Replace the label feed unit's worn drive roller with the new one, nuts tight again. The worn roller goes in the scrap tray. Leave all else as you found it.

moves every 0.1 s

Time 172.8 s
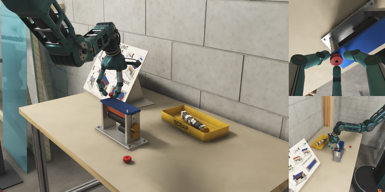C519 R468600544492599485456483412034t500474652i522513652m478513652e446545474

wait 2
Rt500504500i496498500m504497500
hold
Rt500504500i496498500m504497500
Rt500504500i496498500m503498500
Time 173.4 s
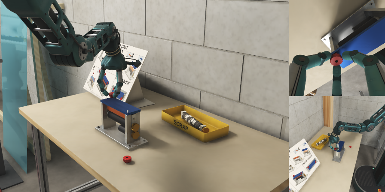C519 R468600544492599485456483412027t500478652i519511652m482511653e446545474

Rt500503499i496498498m504498498
Rt500504498i494497497m506496497
R500500499500507500500i496497497
R501500499500520500500t500504498i495497498
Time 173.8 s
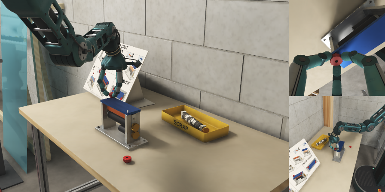C519 R468600544491599485450483415024t500479652i517510652m483510652e445545474

R501500499500535500500t500505498i495497498m507496497
R501500499499549500500
R500500499499557500500t500506498i494497497m508495496
R500500499500560500500i493496497m509495496
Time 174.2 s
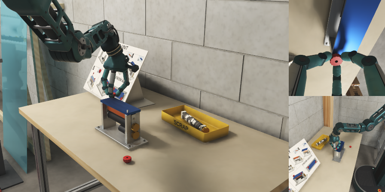C519 R468601544483598495406482470023t500479652i516509652m483510652e444542477

R500500498500560500500t500507497i492495496m510494495
R500499498500560500500t500507497m510494495
R500500499499560500500
R500500499499560500500
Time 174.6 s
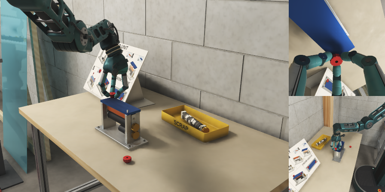C519 R467601544485598510417482553022t500480652i516509652m483510652e445536483

R500499499499560500500
R500499499500560500500
R500500499500560500500
R499500499500560500500
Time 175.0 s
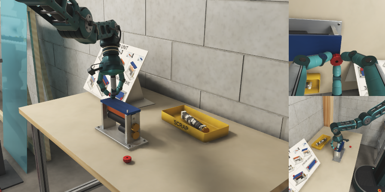C519 R467601544499598518488482598023t500480651i516509652m483510652e448527488

R499499499500560501500
R499499499500561501500
R500500499500561501500
R499500500501560501500
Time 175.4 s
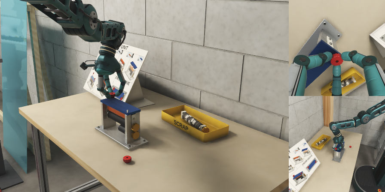C519 R467601544513598512568482571023t500480651i517510652m483510652e452525488

R499500500501560501500
R500500500501560501500
R500500500501561500500
R500500501501561500500
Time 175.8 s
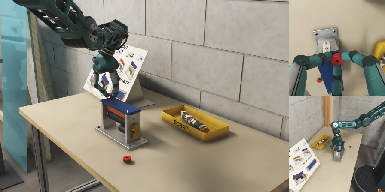C519 R467601544518598497598482493022t500480651i517510652m484509652e452533483

R501500501501560500500
R501500500502561500500
R501500500502561499500
R501500500501561499500
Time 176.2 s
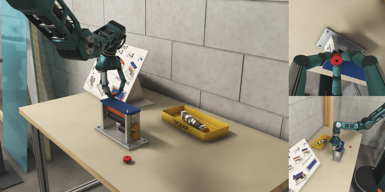C519 R467601544510598484557482420022t500479652i517510652m484509652e450541477

R502500500501560499500
R502500500501561499500
R501500500502547499500
R501500500502524499500
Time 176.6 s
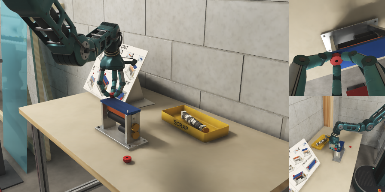C519 R467601544497598482488482402022t500479652i516509652m484509652e447544474

hold
hold
hold
R500499500t500504499i496497498m504497498
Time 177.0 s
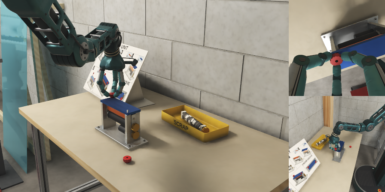C519 R467601544497598483486483403022t500479652i516509652m484509652e447545474

R500498500500498499500t500499500i499500500m501500500
R500499500500486500500i501500500m499500500
R500500500500472500500t500498500i501501500m499501500
R500499499500458500500t500498500i502501500m498501500
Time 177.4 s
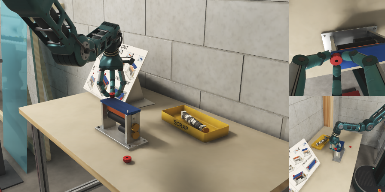C519 R467601544501598483506483402026t500477652i518510652m483510652e447544474

R499498499500447500500t500498500
R499499500500441500500
R499499500500440500500
R500499500500440501500t500501500i502501500m498501500
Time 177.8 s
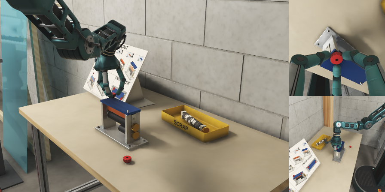C519 R467600543515598490582482446029t500475652i519511652m481511652e450540477

R500499500500440501500m498501500
R500499499500440500500m498501500
R500499499500440500500t500499500i501501500m498501500
R500500499499440500500i501501500
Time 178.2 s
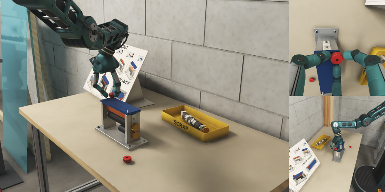C519 R467600543517598505594482529032t500476652i521512652m479512652e452533483

R500500499499440500500
R500499499500440500500
R501499500500440500500
R501500499499440500500t500499500m499500500
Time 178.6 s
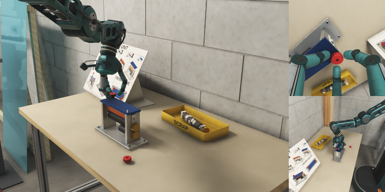C519 R468600543507598517537482591034t500475652i522513652m478512652e451526488

R500499500499440500500
R500500500500440500500
R501500500500440500500
R501500500500440499500
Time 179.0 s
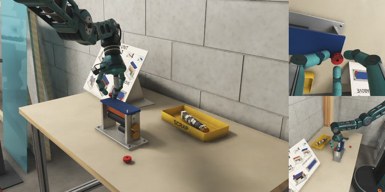C519 R468600543493598517463482591035t500474652i522513652m478513652e448529487

R500500501500440499500
R500501501500440499500
R500500501500440500500
R500501501500440500500
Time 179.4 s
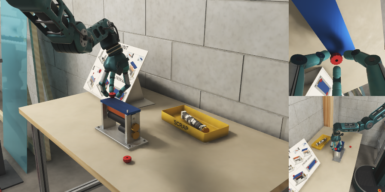C519 R468600544482598504404482519035t500474652i522513652m478513652e445537482

R500501501500440499500
R500501500500440499500
R499501500500440500500
R499502500501440501500
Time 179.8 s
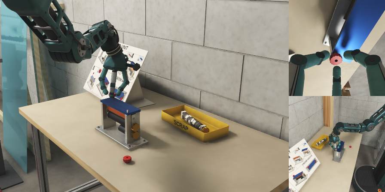C519 R467600544486598488424482438035t500474652i522513652m478513652e444543476

R500502501501444500500
R501500501501465500500
R501500500500487500500
hold
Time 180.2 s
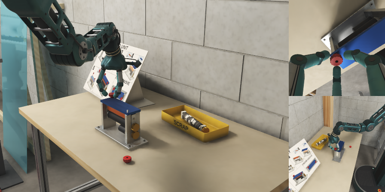C519 R468601544492598484457482412035t500474652i522513652m478513652e446544474

hold
Rt500502500i498499500m502499500
Rt500504500i496498500m504498500
hold
Rt500504500i496498500m504498500
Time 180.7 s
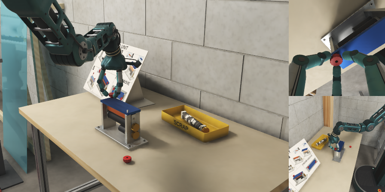C519 R468601544492598484456482412027t500478652i519511652m481511652e446544474

Rt500504500i497498500m504498500
Rt500501499i499499499m502499499
Rt500503498i495497497m505497497
Rt500505497i493496496m507496496
R500500500500502500500m507496497
